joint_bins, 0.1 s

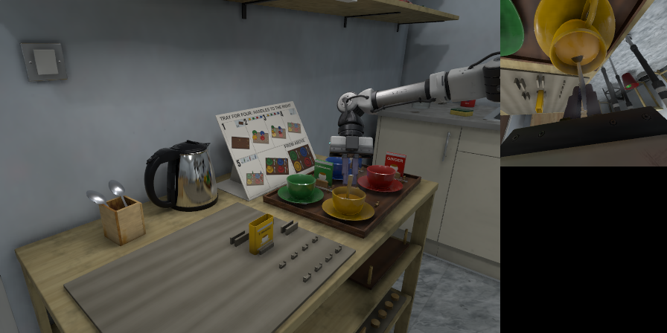R joints 57 99 -108 83 -48 91 59, 696 -97 128, -44 37 -82, -64 -77 0, 10. Torso joints 678. Base. Camera 114 521 461, 83 -45 -34, -48 -88 -1

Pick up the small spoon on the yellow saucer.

128 128 128 123 127 131 124 0 128 128 128 128
